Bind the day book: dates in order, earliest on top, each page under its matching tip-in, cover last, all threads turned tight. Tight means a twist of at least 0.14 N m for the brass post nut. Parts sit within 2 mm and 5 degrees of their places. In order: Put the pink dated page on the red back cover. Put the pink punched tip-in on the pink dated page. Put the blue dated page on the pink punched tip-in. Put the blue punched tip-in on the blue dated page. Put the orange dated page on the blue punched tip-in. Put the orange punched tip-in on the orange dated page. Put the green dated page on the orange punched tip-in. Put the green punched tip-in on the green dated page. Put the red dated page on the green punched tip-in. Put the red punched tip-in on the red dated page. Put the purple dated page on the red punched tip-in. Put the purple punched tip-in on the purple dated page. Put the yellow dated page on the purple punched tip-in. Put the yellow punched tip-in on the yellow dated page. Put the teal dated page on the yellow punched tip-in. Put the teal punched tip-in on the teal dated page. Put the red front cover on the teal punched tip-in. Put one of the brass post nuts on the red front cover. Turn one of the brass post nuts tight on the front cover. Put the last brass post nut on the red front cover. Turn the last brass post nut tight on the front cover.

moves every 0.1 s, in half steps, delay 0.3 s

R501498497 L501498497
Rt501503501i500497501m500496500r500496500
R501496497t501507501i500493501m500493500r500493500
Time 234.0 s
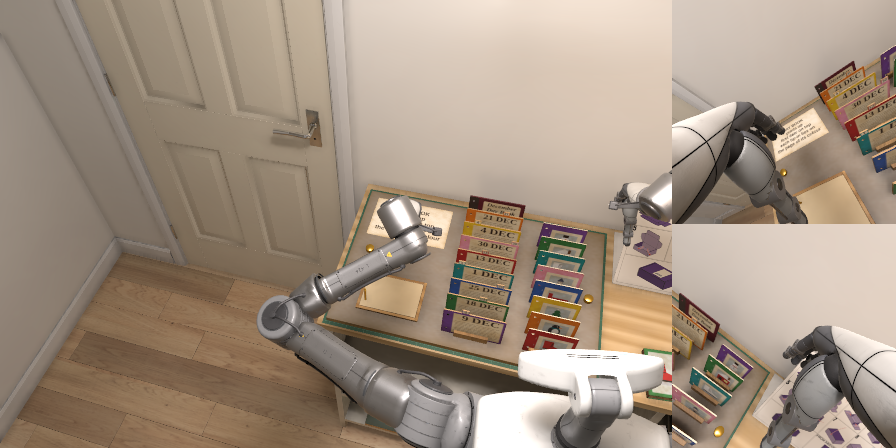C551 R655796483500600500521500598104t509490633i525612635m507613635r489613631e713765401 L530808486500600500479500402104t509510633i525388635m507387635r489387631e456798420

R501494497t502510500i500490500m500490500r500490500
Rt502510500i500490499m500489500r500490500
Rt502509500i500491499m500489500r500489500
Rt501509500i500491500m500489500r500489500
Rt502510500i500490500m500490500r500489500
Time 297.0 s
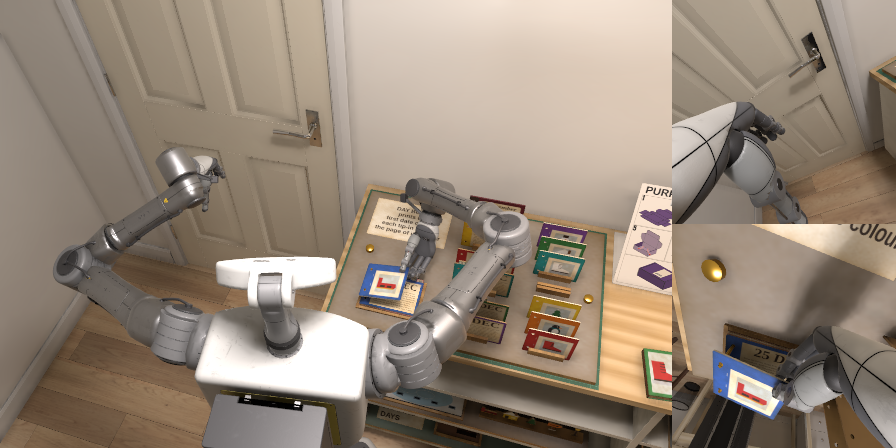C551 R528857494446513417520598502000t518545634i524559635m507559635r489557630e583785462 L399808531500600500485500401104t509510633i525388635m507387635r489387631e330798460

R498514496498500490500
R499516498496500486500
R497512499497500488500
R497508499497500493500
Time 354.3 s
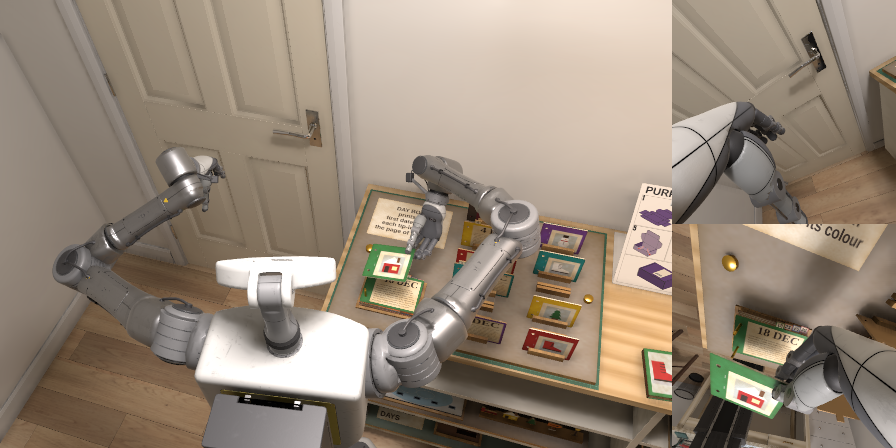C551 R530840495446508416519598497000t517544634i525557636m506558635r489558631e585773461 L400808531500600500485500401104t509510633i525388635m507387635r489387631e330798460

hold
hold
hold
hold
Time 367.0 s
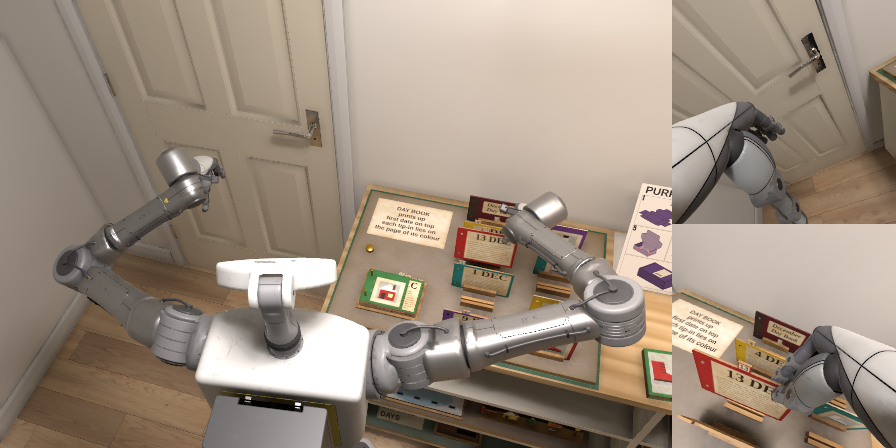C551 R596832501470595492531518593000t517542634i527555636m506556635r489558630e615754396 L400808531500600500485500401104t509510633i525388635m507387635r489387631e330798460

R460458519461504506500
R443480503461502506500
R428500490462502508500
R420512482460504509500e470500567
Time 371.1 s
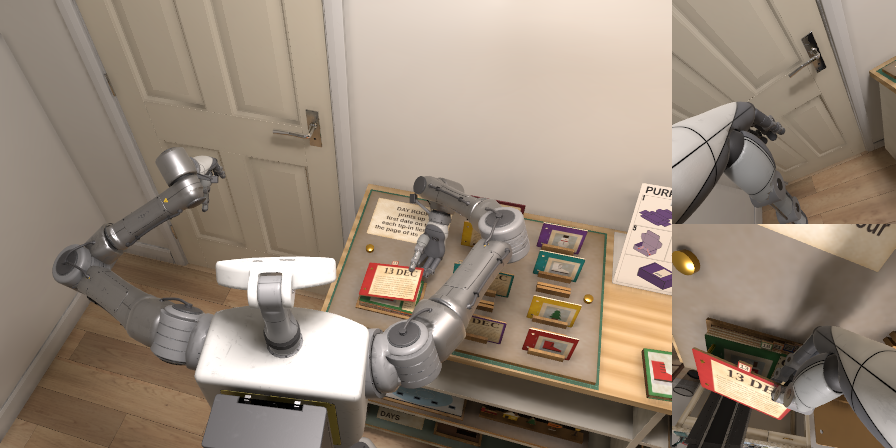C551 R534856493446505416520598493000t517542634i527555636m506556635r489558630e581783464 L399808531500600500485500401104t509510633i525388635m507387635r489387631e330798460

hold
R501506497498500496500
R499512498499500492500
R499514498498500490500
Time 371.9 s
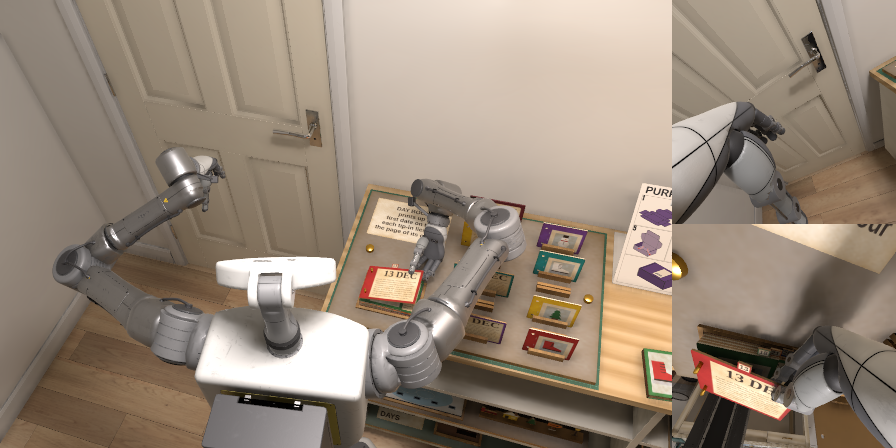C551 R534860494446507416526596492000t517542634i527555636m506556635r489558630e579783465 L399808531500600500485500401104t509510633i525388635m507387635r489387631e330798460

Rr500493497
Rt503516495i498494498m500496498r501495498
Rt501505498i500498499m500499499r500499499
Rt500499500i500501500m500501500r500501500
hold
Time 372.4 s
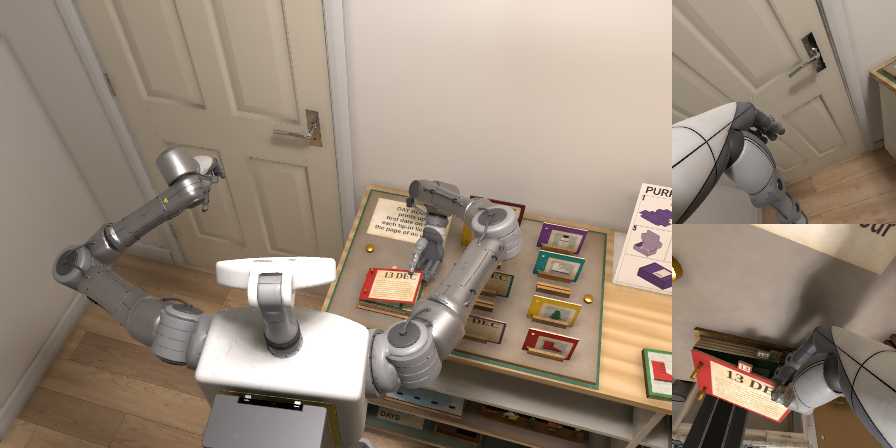C551 R534861494447507416527596491000t517542634i527555636m506556635r488557630e578784466 L399808531500600500485500401104t509510633i525388635m507387635r489387631e330798460

Ri500503500m500501500r500502500
Rt500501499i501504500m500502500r500502500
Rt500499499i501507500m500504500r500504500
Rt499495499i502513499m500507500r500507501
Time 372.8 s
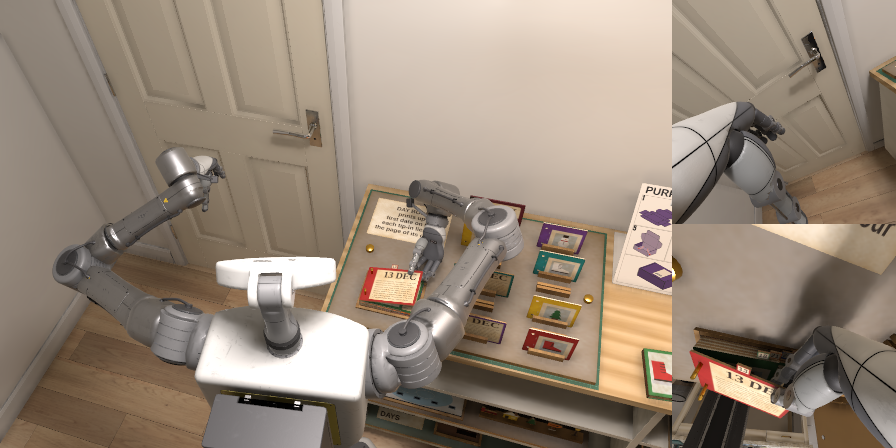C551 R534861494447507416527596491001t516539635i526554636m506557635r488558630e578784466 L399808531500600500485500401104t509510633i525388635m507387635r489387631e330798460

Rt499493499i500517499m500508500r500509501
Rt499496500i499509499
Rt500499500i498502500r501503500
Ri498497501m501503501r501500500
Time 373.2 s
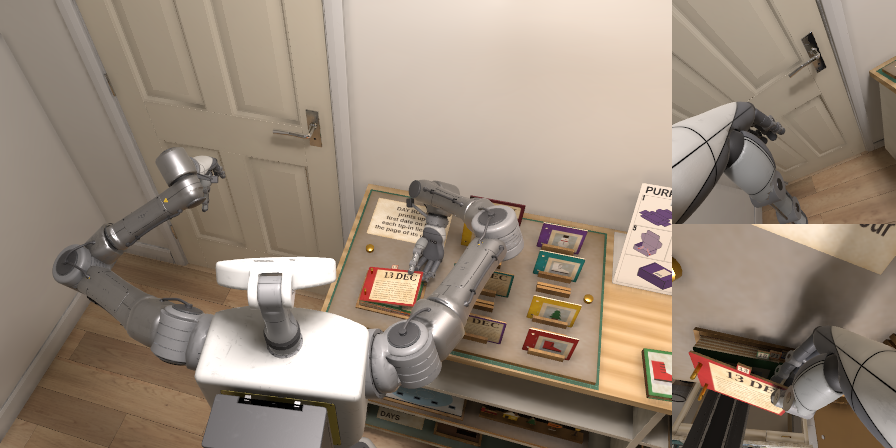C551 R534861494447507416527596491007t516537634i527560636m506561635r488562630e578784466 L399808531500600500485500401104t509510633i525388635m507387635r489387631e330798460

Rm501504501
Ri500499500
R501498497
R501496497m500504501
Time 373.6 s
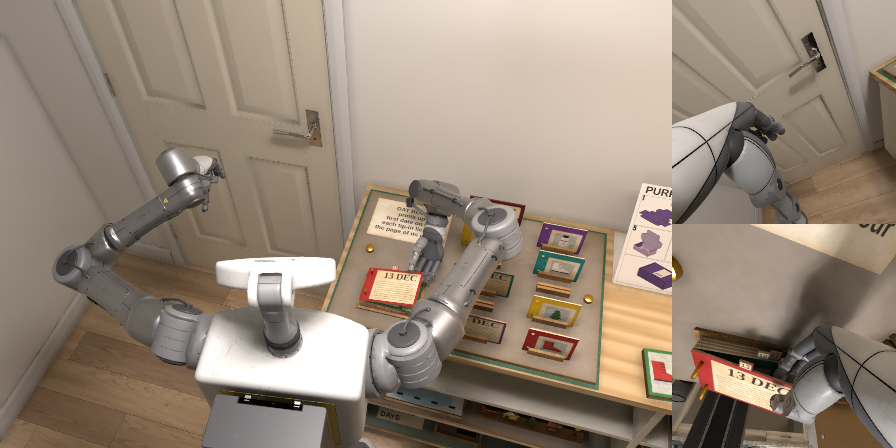C551 R534861494447508416527596491017t516533634i525568635m506565635r489568631e578784466 L399808531500600500485500401104t509510633i525388635m507387635r489387631e330798460

hold
R500496496
R502494499
R505494511
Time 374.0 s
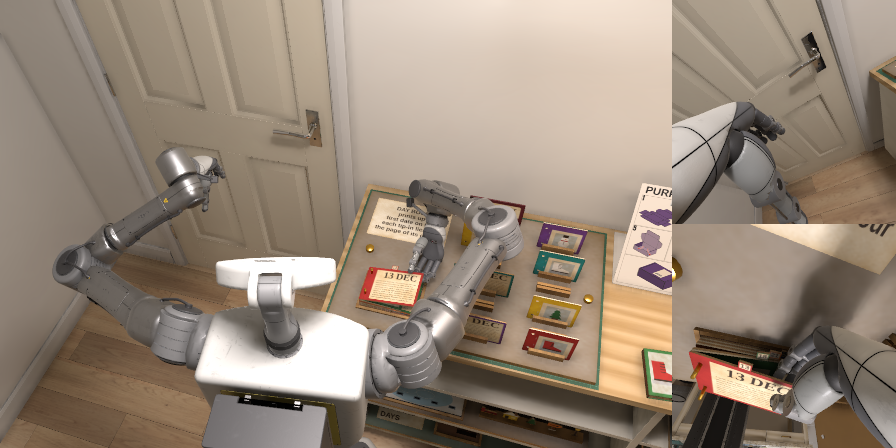C551 R534860494447508416528596491017t516533634i525567635m507567635r489568631e578784466 L399808531500600500485500401104t509510633i525388635m507387635r489387631e330798460

R509494525m500501501
R514490542m500498500
R516478552504500500500
R511444530516498497500
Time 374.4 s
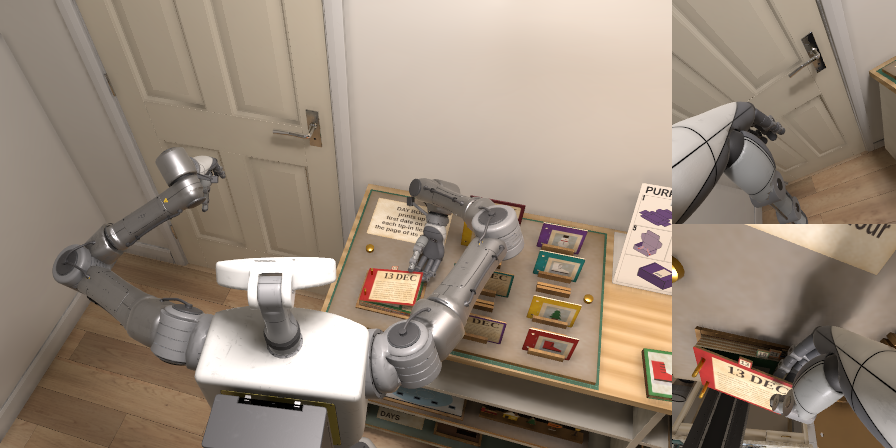C551 R534860495447508416527596491019t516533634i525567635m507570636r489568631e577784466 L399808531500600500485500401104t509510633i525388635m507387635r489387631e330798460

R505412496531496495500e551406471
R504392474537494495500
R508396468539494494500
R518408466537494495500
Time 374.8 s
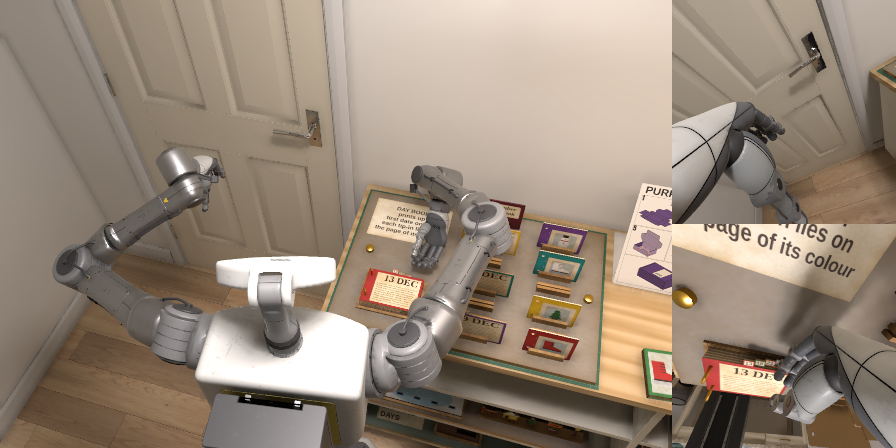C551 R537855504447511416528596495018t516533634i525567635m507568636r489568631e574782469 L399809531500600500485500401104t509510633i525388635m507387635r489387631e330798460

R533424460537496495500
R555444450535496496500
R573462442535496496500
R585478435533494495500
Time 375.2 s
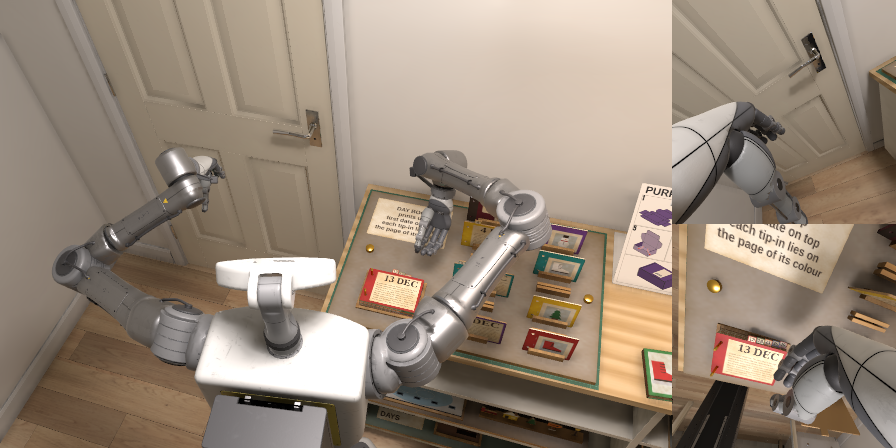C551 R539835498452536420532592523018t516533634i525567635m507568636r489568631e589760455 L399808531500600500485500401104t509510633i525388635m507387635r489387631e330798460

R591490434531494495500e556480382
R591496434531496495500e548488379
R590498435531496495500e541494373
R591498434531496495500e531496371
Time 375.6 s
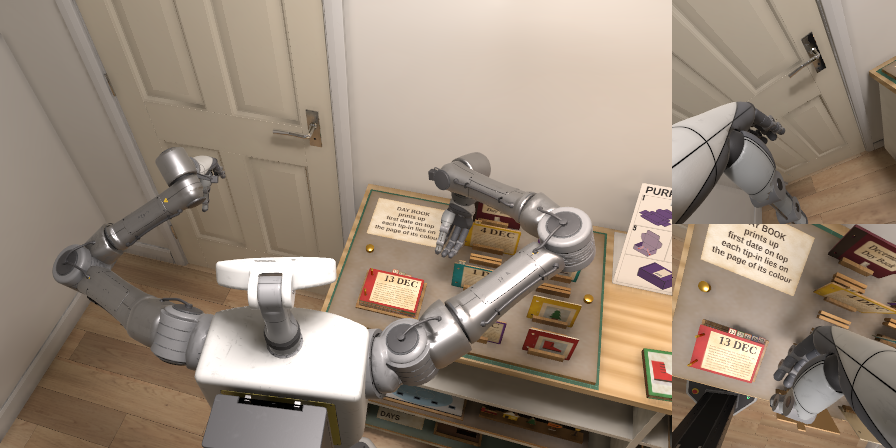C551 R553827488456558431534582547018t516533634i525567635m507568636r489568631e604751432 L400808531500600500485500401104t509510633i525388635m507387635r489387631e330798460

R593498433529496496500
R592498432528496494500
R590496435530496494500
R590496435531494495500
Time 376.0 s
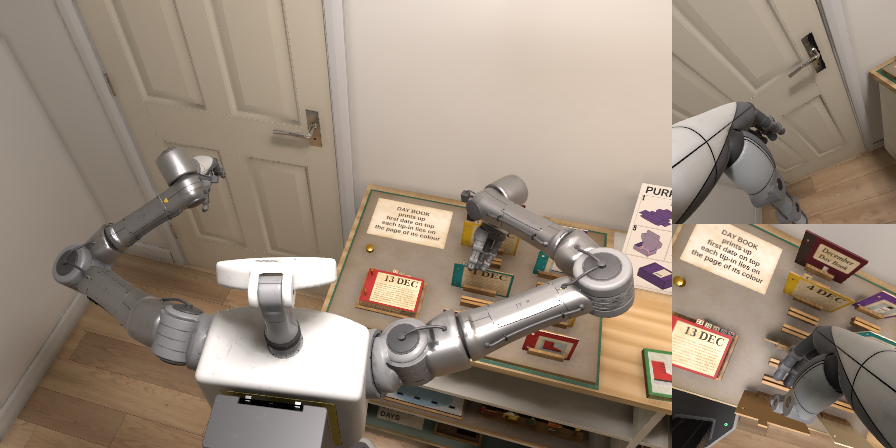C551 R572828475460573445534568565018t516533634i525567635m507568636r489568631e613748404 L400808531500600500485500401104t509510633i525388635m507387635r489387631e330798460

R590498435531496495500
R589498433531496495500e475500387
R589500433530496494500
R591500432531496495500
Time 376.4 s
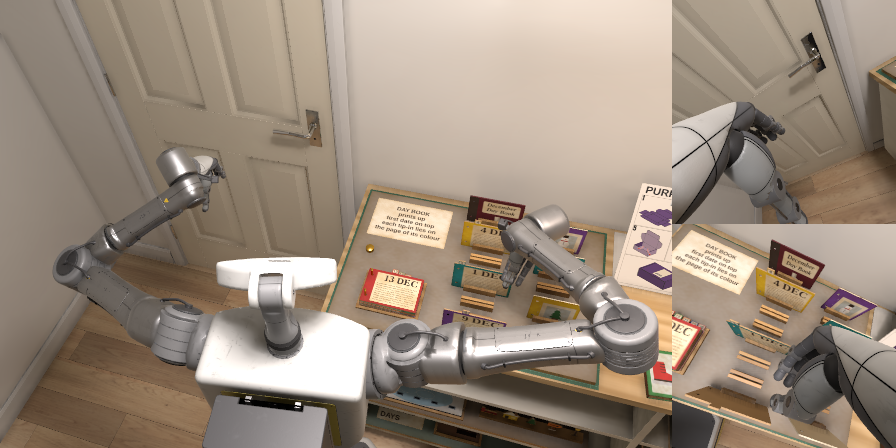C551 R592828462465585461534551579018t516533634i525567635m507568636r489568631e613747376 L400808531500600500485500401104t509510633i525388635m507387635r489387631e330798460

R588504431531496495500
R578518429534496494500
R565534428536496493500e466522426
R547548434533496495500
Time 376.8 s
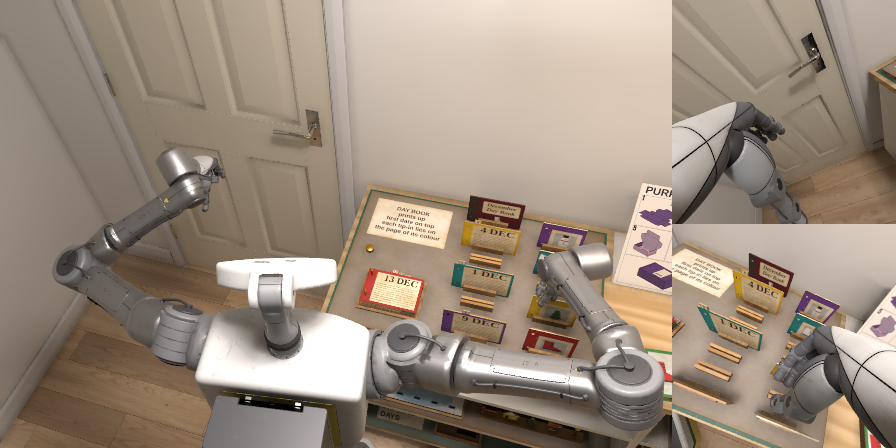C551 R611828450468593479533531589018t516533634i525567635m507568636r489568631e607747353 L400808531500600500485500401104t509510633i525388635m507387635r489387631e330798460

R531560445526496495500
R514566468515496495500
R503564488e515498524
R497552499e520486537
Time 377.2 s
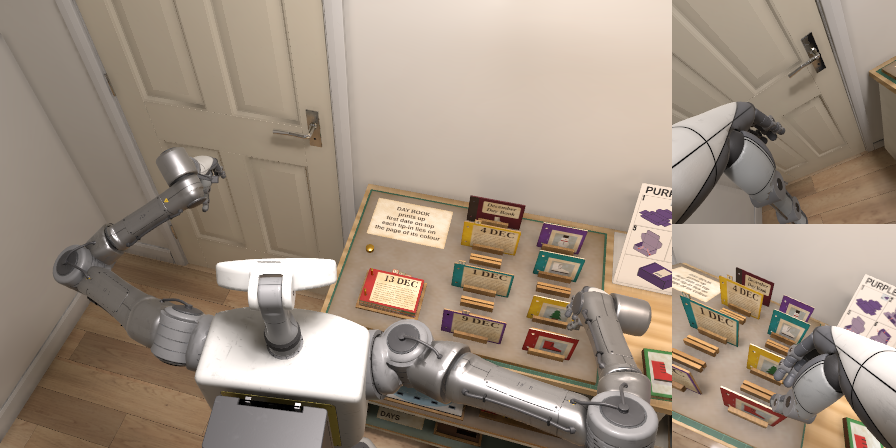C551 R625835437472596502531507595018t516533634i525567635m507568636r489568631e600751337 L400808531500600500485500401104t509510633i525388635m507387635r489387631e330798460

R499538498
R499518498
hold
hold
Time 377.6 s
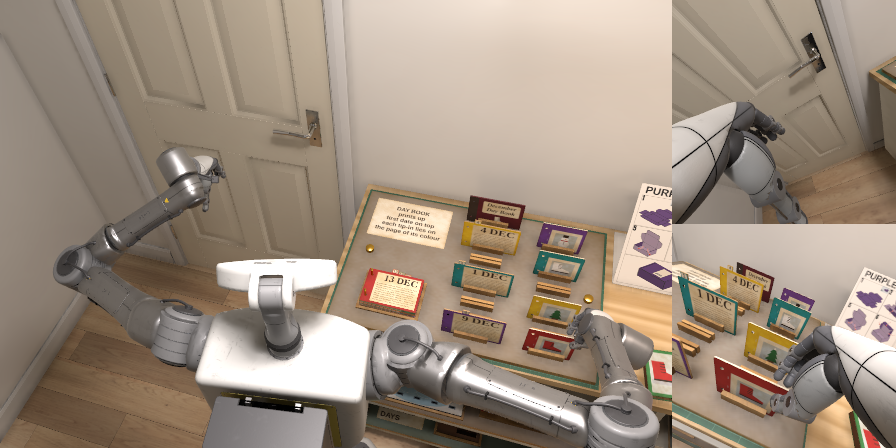C551 R627848433473596508529500596018t516533634i525567635m507568636r489568631e601752339 L400808531500600500485500401104t509510633i525388635m507387635r489387631e330798460

hold
hold
hold
R497498499
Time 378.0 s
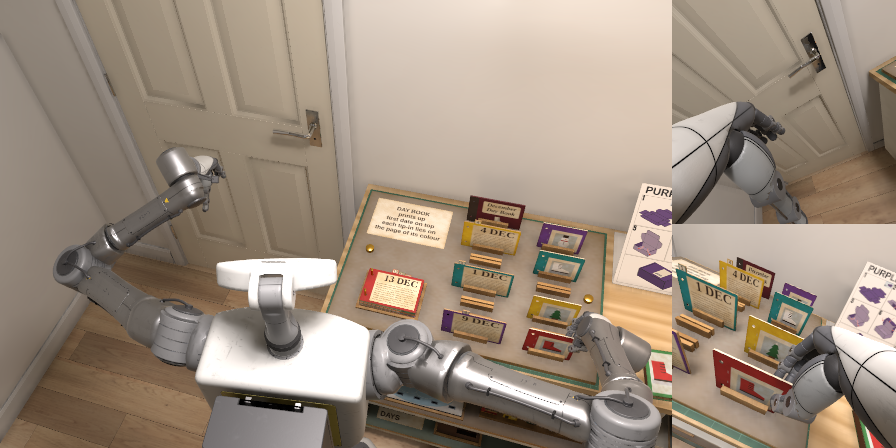C551 R627851433474596508529500596018t516533634i525567635m507568636r489568631e602753340 L400808531500600500485500401104t509510633i525388635m507387635r489387631e330798460

R496498500
hold
hold
hold
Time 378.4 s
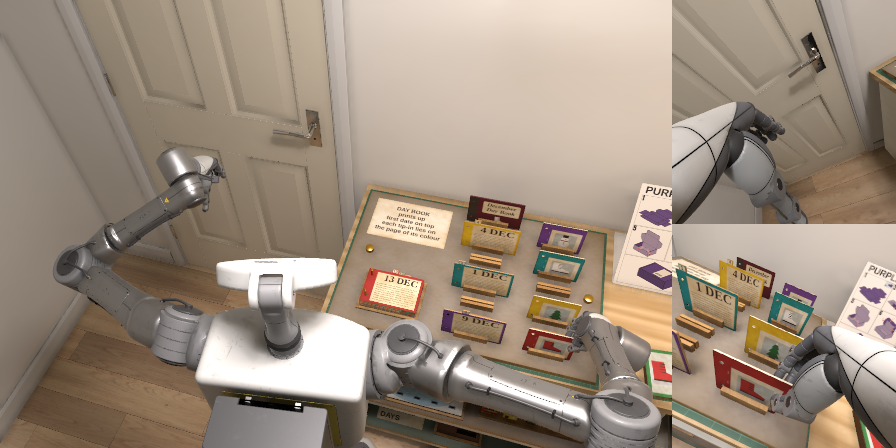C551 R627851433474596508529500596018t516533634i525567635m507568636r489568631e602752340 L400808531500600500485500401104t509510633i525388635m507387635r489387631e330798460

Rt500502501i500497500m500496500r500497500
Rt500503501i500495500m500494500r500496500
Rt501504500i500495500r500496500
Rt501506500i500495500m500494500r500495500
Rt501506500i500495500m500494500r500495500
Ri500495500m500494500r500495500
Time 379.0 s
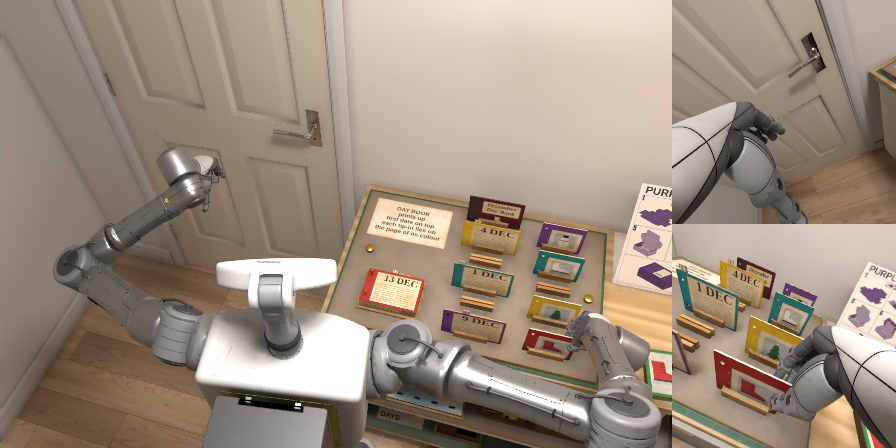C551 R627851433474596508529500596015t516534634i525566635m507566636r489566631e602752341 L400808531500600500485500401104t509510633i525388635m507387635r489387631e330798460

Rt501505500i500494500m500496499r500495500
Rt500504499i499498499r500494500
Rt501513495i498494497m500496497r500494500
Rt502521491i497491495m499493496
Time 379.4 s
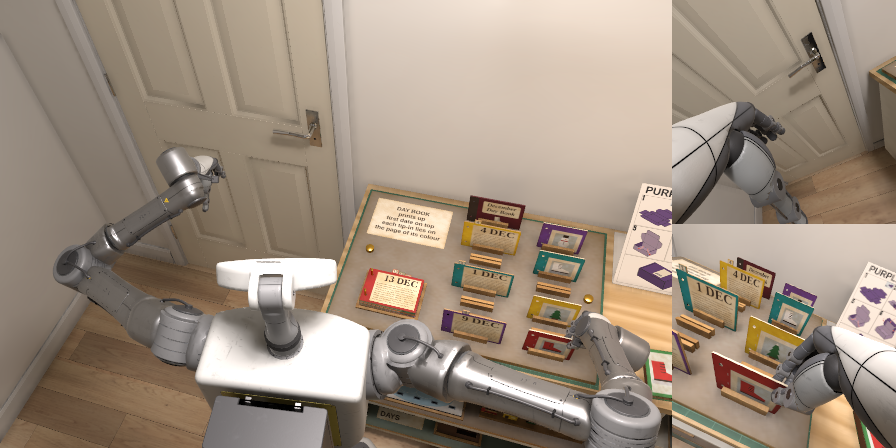C551 R627851433474596508529500596002t517540635i525559636m507558636r489560631e602752341 L400808531500600500485500401104t509510633i525388635m507387635r489387631e330798460

Rt502522490i498489495m499492496
Rt502521491i498488495r500499500
Rt502520492m500491496
Rt501520492
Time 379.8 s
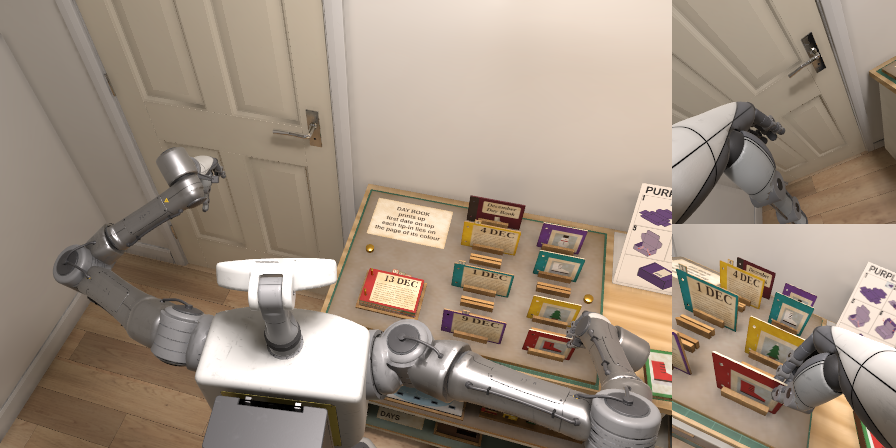C551 R627851433474596508529500596000t517543634i524557635m507557636r489553631e602752341 L400808531500600500485500401104t509510633i525388635m507387635r489387631e330798460

Rt501520492
Rt501521491i498489495
Rt501521491
Rt501521491
Rt501521492
Rt501521492
Rt501521492
Rt501521492
Rt504520492r500505500
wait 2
Rr500501499
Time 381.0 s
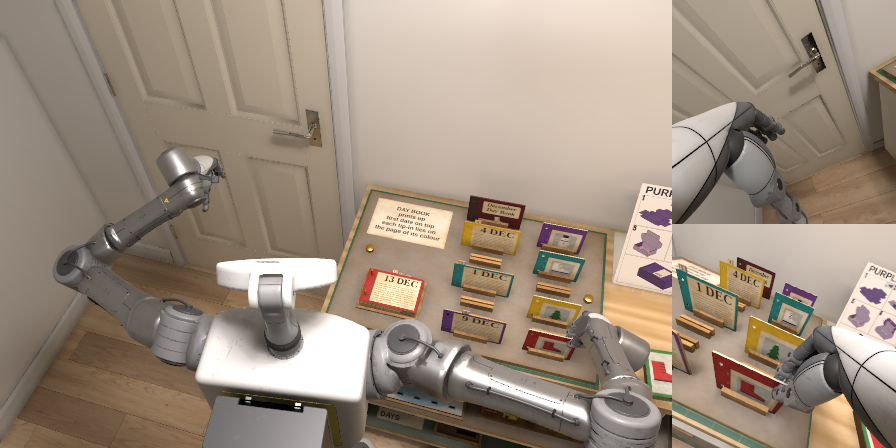C551 R627851433474596508529500596000t517544634i525557635m507557636r489552631e602752341 L400808531500600500485500401104t509510633i525388635m507387635r489387631e330798460

hold
Rr500499498
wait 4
R498482496
R499462498498500501500
R497438508490502502500
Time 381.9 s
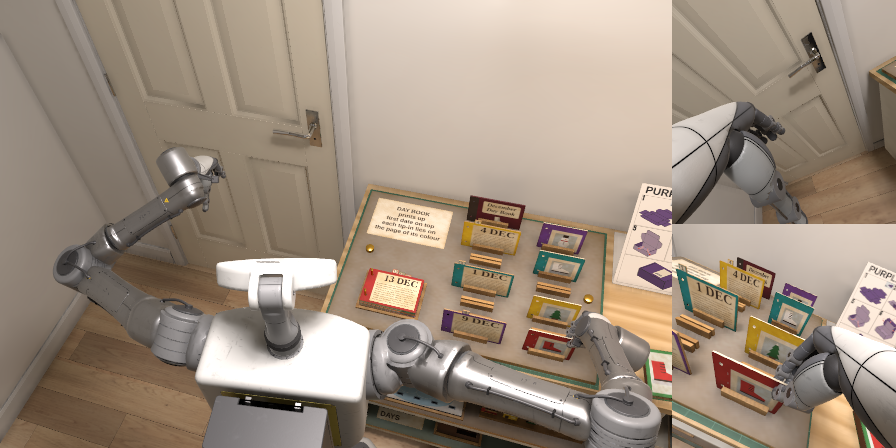C551 R627851433474596508529500596000t517544634i525557635m507557636r489555629e602752341 L400808531500600500485500401104t509510633i525388635m507387635r489387631e330798460

R494422520480502504500
R489416531470504506500
R490418537464504507500e518484542
R490418542462504508500e527492556
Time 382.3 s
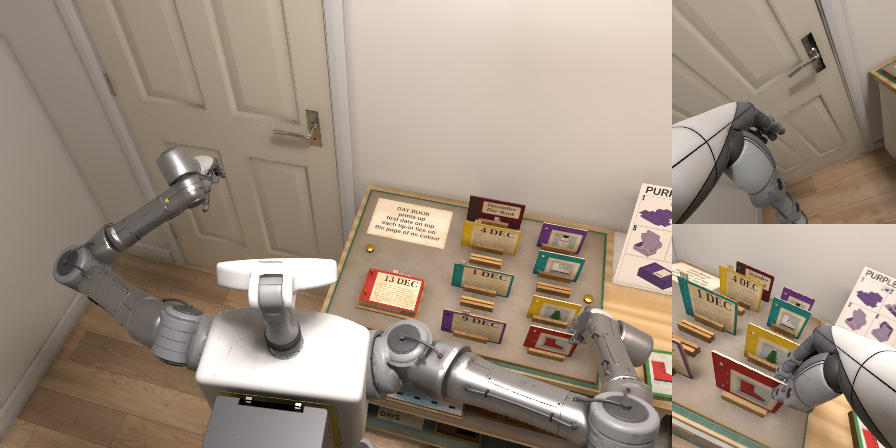C551 R627844433473596506530503595000t517544634i525557635m507557636r489555629e601750339 L400808531500600500485500401104t509510633i525388635m507387635r489387631e330798460

R490420542461502510500e533500566
R479428542461504510500
R465438546462504508500
R437462551464502507500
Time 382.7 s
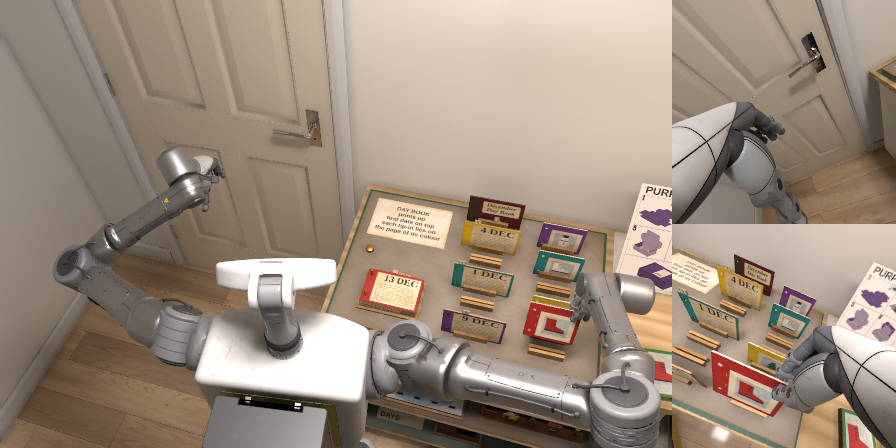C551 R625829439469594487532523592000t517544634i525557635m507557636r489555629e603746347 L400808531500600500485500401104t509510633i525388635m507387635r489387631e330798460

R414482557466502508500
R398500557468502507500
R395506554472502506500
R394510552472502506500
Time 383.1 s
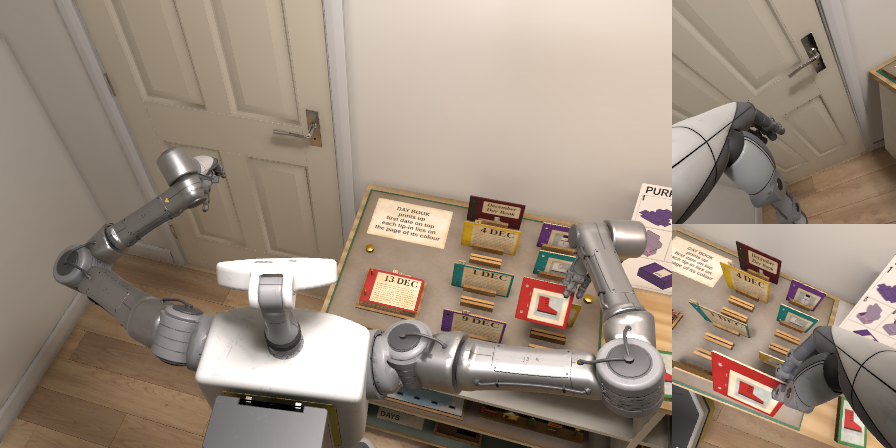C551 R620815447463585463532549581000t517544634i525557635m507557636r489555629e610746362 L400808531500600500485500401104t509510633i525388635m507387635r489387631e330798460

R396508552475502507500
R396510552475502507500
R397510554475502507500e493510621
R397510554475504507500e485508622
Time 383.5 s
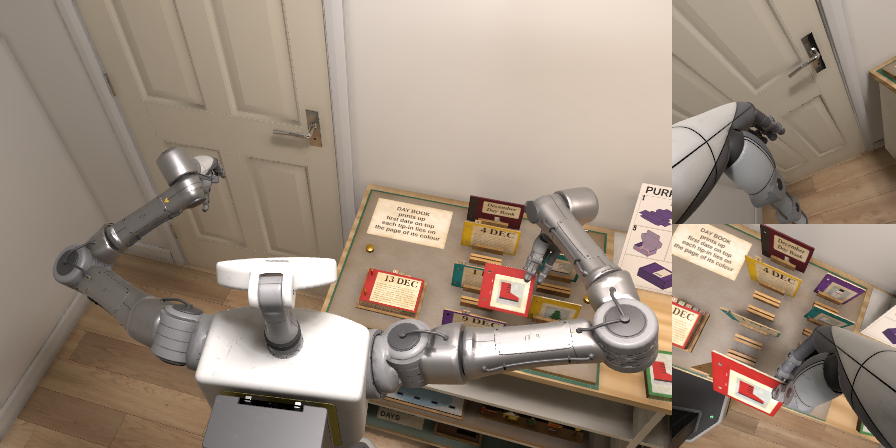C551 R596815460458572444531569566000t517544634i525557635m507557636r489555629e614747382 L400808531500600500485500401104t509510633i525388635m507387635r489387631e330798460

R396508552475504507500e477510623
R396510552475502507500
R396510552475502507500
R398510551474504505500
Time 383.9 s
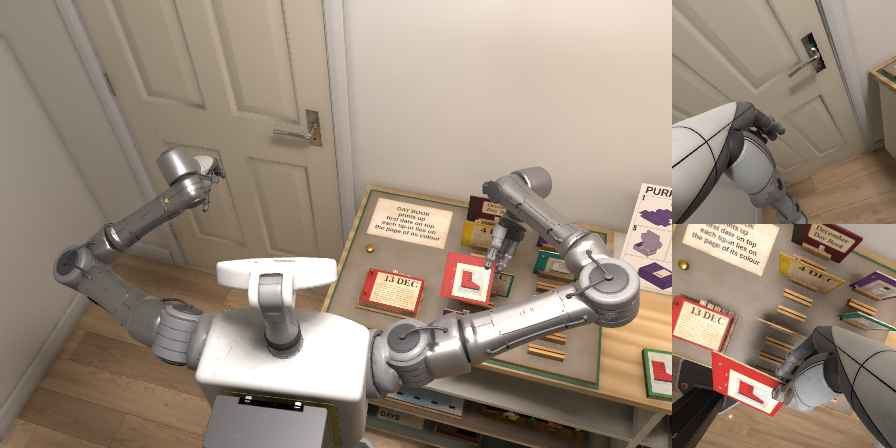C551 R577817469455560434529580553000t517544634i525557635m507557636r489555629e613749406 L400808531500600500485500401104t509510633i525388635m507387635r489387631e330798460

R398512551474504505500
R401524549472504506500e436530615
R409542546468504507500e430544611
R429570537466504508500e431568602
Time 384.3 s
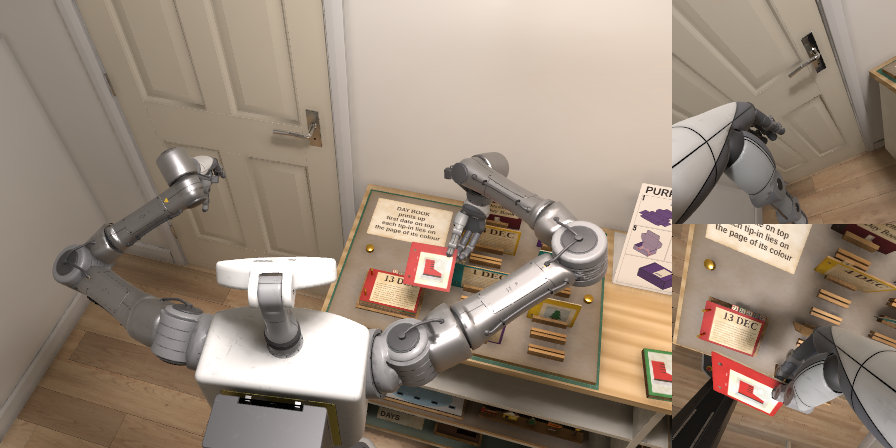C551 R553819481451542424526591534000t517544634i525557635m507557636r489555629e605753431 L400808531500600500485500401104t509510633i525388635m507387635r489387631e330798460

R451594528466504508500e434584585
R470602517471504508500
R484594509478504505500
R494570501488502503500
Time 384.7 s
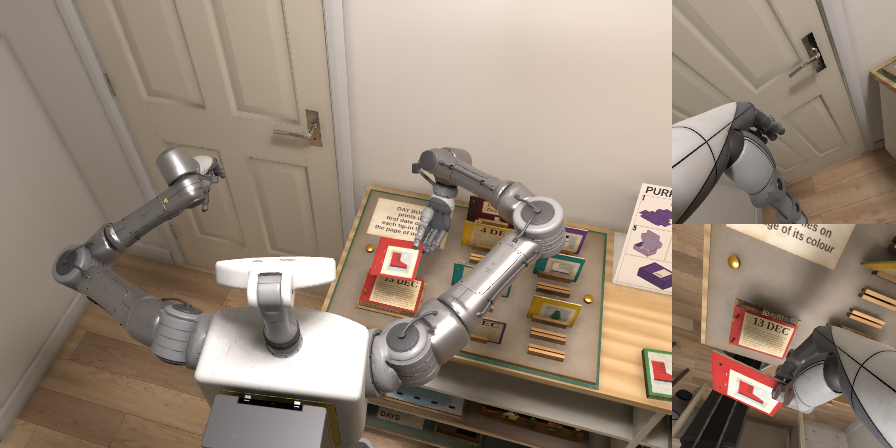C551 R534827491448522417522597511000t517544634i525557635m507557636r489555629e592762453 L399808531500600500485500401104t509510633i525388635m507387635r489387631e330798460

R498544496
R500520496
hold
hold
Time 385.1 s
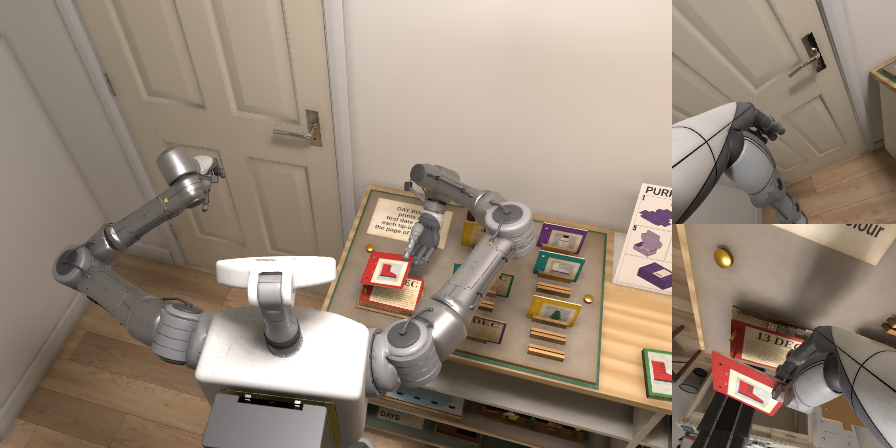C551 R529845494446505416518598494000t517544634i525557635m507557636r489555629e583778463 L400808531500600500485500401104t509510633i525388635m507387635r489387631e330798460

hold
hold
hold
R503498497
hold
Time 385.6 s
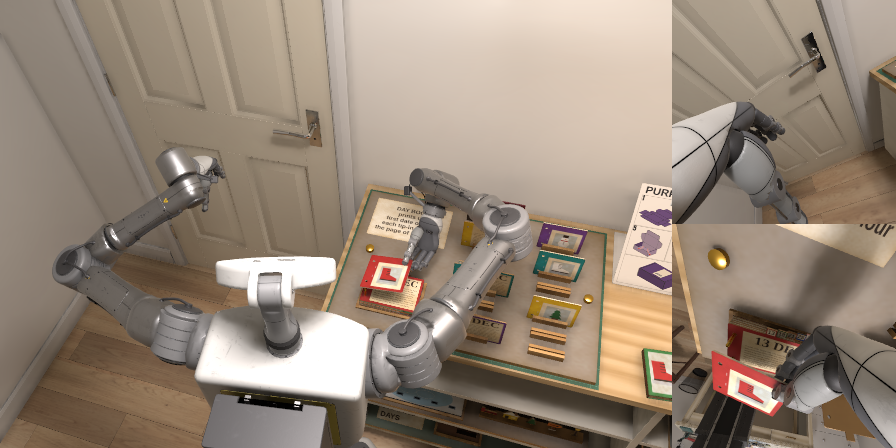C551 R529848494446505416518598494000t517544634i525557635m507557636r489555629e582780463 L399808531500600500485500401104t509510633i525388635m507387635r489387631e330798460

hold
hold
R493510499501496497500
R487522501503494497500
R489526500
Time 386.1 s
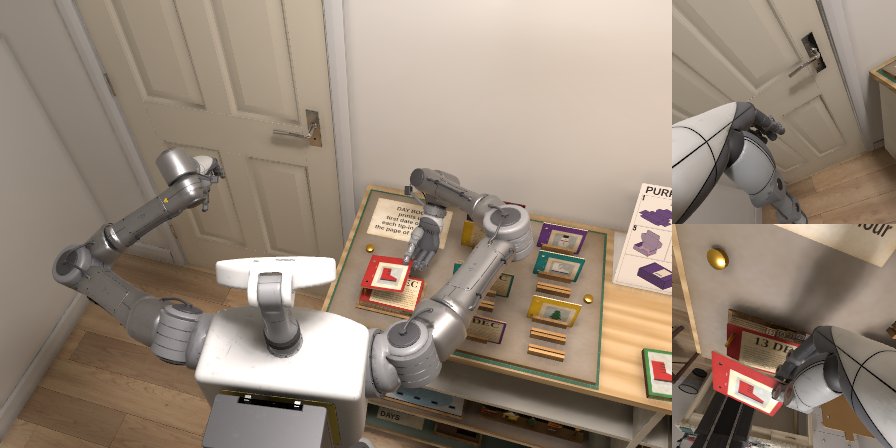C551 R530848494446505416518598494000t517544634i525557635m507557636r489555629e582780463 L399808531500600500485500401104t509510633i525388635m507387635r489387631e330798460

R495524498502498499500
R501520497
R501514497
R501512497
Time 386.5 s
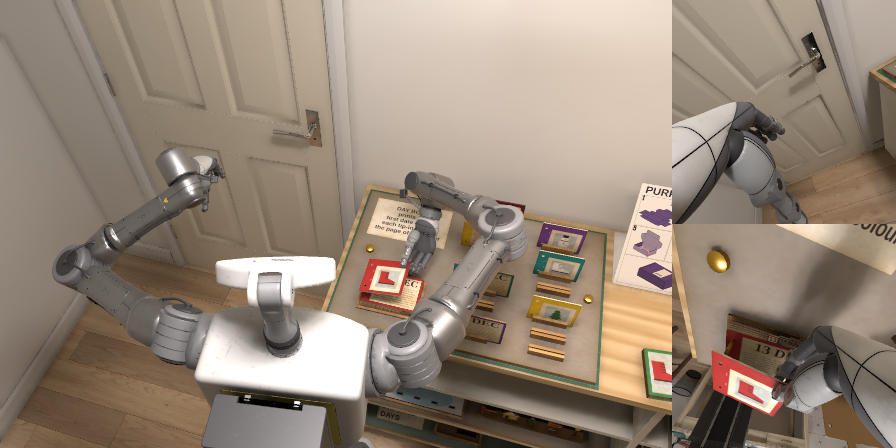C551 R528853494448507415520598496000t517544634i525557635m507557636r489555629e580782464 L399808531500600500485500401104t509510633i525388635m507387635r489387631e330798460

R501512497
R501510497
R499510498
R499506498502500495500
